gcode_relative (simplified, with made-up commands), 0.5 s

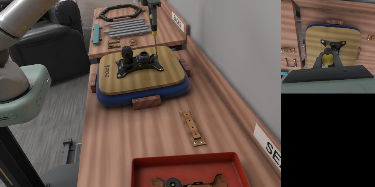R 648 272 279, 0 0 -100, 16 -99 0, 31. Base. Camera 492 -770 624, 4 81 -58, 99 -13 -11

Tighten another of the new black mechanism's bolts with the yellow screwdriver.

G91 G1 X-0.2 Y34.8 Z-12.3 A-0.3 B0.1 C18.8 S21.5
